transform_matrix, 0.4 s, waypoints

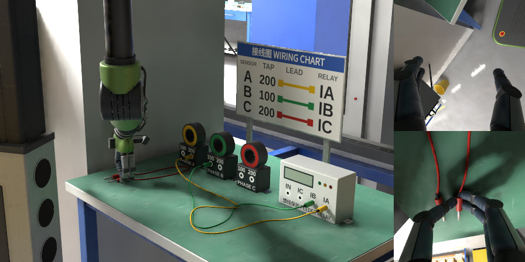R 436 -49 16, -1 1 -100, -68 -74 0, 5, tips 0 -12 144, 12 10 146, -12 10 146. L 286 220 137, 40 0 -92, -92 0 -40, 126, tips 0 75 145, 12 -74 147, -12 -74 147. Base. Camera -1151 -805 681, 91 30 -28, 31 -95 0
right matrix: 0.736 -0.677 -0.011 0.436 -0.677 -0.736 0.009 -0.049 -0.014 0.001 -1.000 0.016; gripper: 0.005; thumb: 0.000 -0.012 0.144; index: 0.012 0.010 0.146; middle: -0.012 0.010 0.146
left matrix: -0.002 -0.918 0.397 0.286 -1.000 0.003 0.002 0.220 -0.003 -0.397 -0.918 0.137; gripper: 0.126; thumb: 0.000 0.075 0.145; index: 0.012 -0.074 0.147; middle: -0.012 -0.074 0.147
base: 0.000 0.000 0.000

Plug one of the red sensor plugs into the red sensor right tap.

right matrix: 0.788 -0.615 -0.014 0.436 -0.615 -0.788 0.007 -0.057 -0.015 0.004 -1.000 0.047; gripper: 0.000; thumb: 0.000 0.011 0.131; index: 0.012 -0.009 0.137; middle: -0.012 -0.009 0.137
left matrix: -0.002 -0.918 0.396 0.286 -1.000 0.003 0.002 0.220 -0.003 -0.396 -0.918 0.137
